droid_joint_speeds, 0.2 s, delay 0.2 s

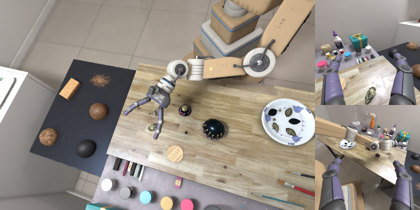R joints 96 16 -55 134 -72 -14 -137, 296 68 360, 24 82 -52, 96 -27 2, 126, tips 0 -74 146, 0 74 147. L joints 55 27 -70 72 33 -57 144, 687 339 166, 89 37 -26, 38 -93 -2, 126, tips 0 74 146, 0 -74 147. Torso joints 441. Camera 619 589 839, -2 -38 -92, -87 47 -17

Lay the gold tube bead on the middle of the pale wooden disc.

[0.00, 0.00, 0.00, 0.00, 0.00, 0.00, -0.01, 0.00, 0.000, 0.000, 0.000, 0.000, 0.000, 0.000, -0.43, 0.34, 0.60, 0.63, -0.97, 0.07, 0.11, 0.21, 0.000, -0.021, -0.003, 0.000, 0.036, -0.002, 0.000]
